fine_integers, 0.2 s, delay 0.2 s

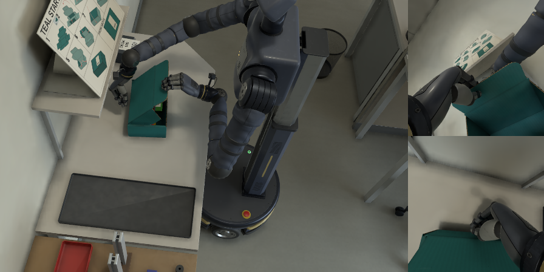R 571 22 74, -37 39 -84, 88 -16 -45, 0, tips 15 41 124, 21 51 126, 4 50 125, -13 51 122, -28 53 109. L 396 15 236, 94 5 -35, -35 -1 -94, 0, tips 15 -41 124, 21 -53 125, 3 -53 125, -13 -54 121, -27 -61 109. Base. Camera 261 1092 1531, -3 -55 -83, -99 -10 10
57119,2202,7395,-20445,-15705,713,0,1476,4137,12407,2131,5129,12581,376,5001,12473,-1276,5085,12193,-2761,5303,10920,39634,1543,23598,-14926,14202,-9837,0,1529,-4124,12360,2105,-5348,12544,310,-5311,12514,-1252,-5398,12142,-2692,-6110,10885,0,0,0

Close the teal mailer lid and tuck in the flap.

57118,2209,7397,-20448,-15706,717,0,1503,4510,12315,2093,4817,12473,390,4894,12532,-1274,5142,12187,-2762,5363,10917,39975,2806,23634,-14453,14761,-10387,0,2032,-7644,10281,1924,-3316,11521,494,-4213,11871,-1150,-4790,11897,-2680,-6107,10887,10,4,1
